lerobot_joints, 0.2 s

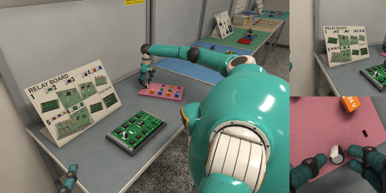R joints 71 59 -54 57 82 -90 -61, 569 -416 53, -1 2 -100, 31 95 2, 29, tips 0 -24 145, 12 22 146, -12 22 147. L joints 7 46 63 107 -65 86 -123, 349 479 326, 76 -64 -7, -64 -77 6, 126, tips 0 75 145, 12 -74 147, -12 -74 147. Torso joints 480. Base. Camera 61 555 664, 40 -74 -55, -88 -47 -1
{"right_j1.pos": 71.4, "right_j2.pos": 59.5, "right_j3.pos": -54.1, "right_j4.pos": 56.9, "right_j5.pos": 82.4, "right_j6.pos": -89.7, "right_j7.pos": -61.0, "right_grip.pos": 23, "right_thumb_x.pos": 0.0, "right_thumb_y.pos": -24.0, "right_thumb_z.pos": 145.1, "right_index_x.pos": 11.5, "right_index_y.pos": 22.5, "right_index_z.pos": 146.3, "right_middle_x.pos": -11.5, "right_middle_y.pos": 22.5, "right_middle_z.pos": 146.5, "left_j1.pos": 6.6, "left_j2.pos": 46.3, "left_j3.pos": 63.2, "left_j4.pos": 106.6, "left_j5.pos": -65.3, "left_j6.pos": 85.8, "left_j7.pos": -123.3, "left_grip.pos": 100, "left_thumb_x.pos": 0.0, "left_thumb_y.pos": 75.1, "left_thumb_z.pos": 145.4, "left_index_x.pos": 11.5, "left_index_y.pos": -74.1, "left_index_z.pos": 146.5, "left_middle_x.pos": -11.5, "left_middle_y.pos": -74.1, "left_middle_z.pos": 146.5, "t1.pos": 479.9, "forward.pos": 0.0, "left.pos": 0.0, "turn_left.pos": 0.0}

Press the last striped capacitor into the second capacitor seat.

{"right_j1.pos": 70.7, "right_j2.pos": 59.0, "right_j3.pos": -54.2, "right_j4.pos": 56.5, "right_j5.pos": 82.1, "right_j6.pos": -88.8, "right_j7.pos": -61.3, "right_grip.pos": 23, "right_thumb_x.pos": 0.0, "right_thumb_y.pos": -24.1, "right_thumb_z.pos": 145.1, "right_index_x.pos": 11.5, "right_index_y.pos": 22.2, "right_index_z.pos": 146.3, "right_middle_x.pos": -11.5, "right_middle_y.pos": 22.5, "right_middle_z.pos": 146.1, "left_j1.pos": 6.6, "left_j2.pos": 46.3, "left_j3.pos": 63.2, "left_j4.pos": 106.6, "left_j5.pos": -65.3, "left_j6.pos": 85.8, "left_j7.pos": -123.3, "left_grip.pos": 100, "left_thumb_x.pos": 0.0, "left_thumb_y.pos": 75.2, "left_thumb_z.pos": 145.4, "left_index_x.pos": 11.5, "left_index_y.pos": -74.1, "left_index_z.pos": 146.5, "left_middle_x.pos": -11.5, "left_middle_y.pos": -74.1, "left_middle_z.pos": 146.5, "t1.pos": 480.0, "forward.pos": -0.2, "left.pos": -0.1, "turn_left.pos": 0.0}
